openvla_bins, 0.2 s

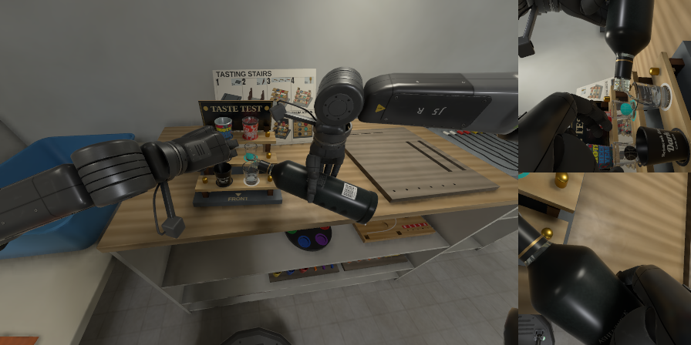R 127 48 419, -10 97 22, 33 -18 93, 58, tips 15 11 124, 21 84 125, 4 85 125, -12 88 121, -28 99 105. L -105 -39 428, -12 -6 99, -91 40 -9, 44, tips 15 -17 124, 24 -77 125, 6 -77 125, -10 -40 66, -22 -40 59. Base. Head -9 34. Camera 419, 2 -74 -67

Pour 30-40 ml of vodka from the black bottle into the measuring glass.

128 128 128 128 128 128 116 128 128 128 128 128 128 128 128 128 128 128 128 128 128 128 128 128 128 128 128 128 119 128 128 128 128 128 128 128 128 128 128 128 128 128 128 128 128 128 128 128 128
